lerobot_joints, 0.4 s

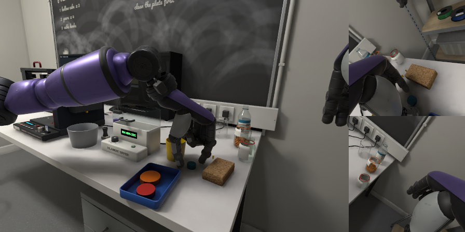R joints 42 29 -11 110 29 -103 19, 806 -434 943, 0 0 -100, 100 0 0, 168, tips 26 -18 216, 37 182 218, 7 183 219, -22 184 213, -49 181 180. L joints 54 11 -60 94 33 -76 28, 761 -80 771, -1 0 -100, -81 59 1, 30, tips 26 -43 218, 26 -122 219, 11 -76 129, -17 -71 115, -37 -68 104. Torso joints 416. Camera 270 -289 1045, 84 48 -24, 51 -86 4
{"right_j1.pos": 41.7, "right_j2.pos": 29.2, "right_j3.pos": -10.7, "right_j4.pos": 110.1, "right_j5.pos": 29.4, "right_j6.pos": -102.7, "right_j7.pos": 19.0, "right_grip.pos": 100, "right_thumb_x.pos": 26.2, "right_thumb_y.pos": -18.5, "right_thumb_z.pos": 216.2, "right_index_x.pos": 36.9, "right_index_y.pos": 182.3, "right_index_z.pos": 218.3, "right_middle_x.pos": 6.9, "right_middle_y.pos": 183.1, "right_middle_z.pos": 219.3, "right_ring_x.pos": -21.9, "right_ring_y.pos": 183.8, "right_ring_z.pos": 212.8, "right_little_x.pos": -49.1, "right_little_y.pos": 180.7, "right_little_z.pos": 180.0, "left_j1.pos": 54.2, "left_j2.pos": 11.4, "left_j3.pos": -59.8, "left_j4.pos": 94.4, "left_j5.pos": 32.6, "left_j6.pos": -76.1, "left_j7.pos": 28.3, "left_grip.pos": 18, "left_thumb_x.pos": 25.8, "left_thumb_y.pos": -42.5, "left_thumb_z.pos": 218.0, "left_index_x.pos": 26.4, "left_index_y.pos": -122.0, "left_index_z.pos": 219.3, "left_middle_x.pos": 11.3, "left_middle_y.pos": -76.1, "left_middle_z.pos": 129.2, "left_ring_x.pos": -17.2, "left_ring_y.pos": -70.7, "left_ring_z.pos": 115.3, "left_little_x.pos": -37.4, "left_little_y.pos": -68.2, "left_little_z.pos": 104.4, "t1.pos": 416.2}

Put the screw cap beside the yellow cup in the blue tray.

{"right_j1.pos": 41.7, "right_j2.pos": 29.2, "right_j3.pos": -10.7, "right_j4.pos": 110.1, "right_j5.pos": 29.4, "right_j6.pos": -102.7, "right_j7.pos": 19.0, "right_grip.pos": 100, "right_thumb_x.pos": 26.1, "right_thumb_y.pos": -18.5, "right_thumb_z.pos": 216.2, "right_index_x.pos": 36.9, "right_index_y.pos": 182.3, "right_index_z.pos": 218.3, "right_middle_x.pos": 6.9, "right_middle_y.pos": 183.1, "right_middle_z.pos": 219.3, "right_ring_x.pos": -22.0, "right_ring_y.pos": 183.8, "right_ring_z.pos": 212.8, "right_little_x.pos": -49.1, "right_little_y.pos": 180.7, "right_little_z.pos": 180.1, "left_j1.pos": 53.9, "left_j2.pos": 11.5, "left_j3.pos": -59.9, "left_j4.pos": 94.5, "left_j5.pos": 32.1, "left_j6.pos": -75.7, "left_j7.pos": 28.5, "left_grip.pos": 18, "left_thumb_x.pos": 25.9, "left_thumb_y.pos": -42.5, "left_thumb_z.pos": 218.0, "left_index_x.pos": 26.2, "left_index_y.pos": -120.8, "left_index_z.pos": 219.2, "left_middle_x.pos": 11.0, "left_middle_y.pos": -75.7, "left_middle_z.pos": 129.5, "left_ring_x.pos": -17.6, "left_ring_y.pos": -71.0, "left_ring_z.pos": 115.5, "left_little_x.pos": -37.1, "left_little_y.pos": -68.1, "left_little_z.pos": 104.7, "t1.pos": 416.2}
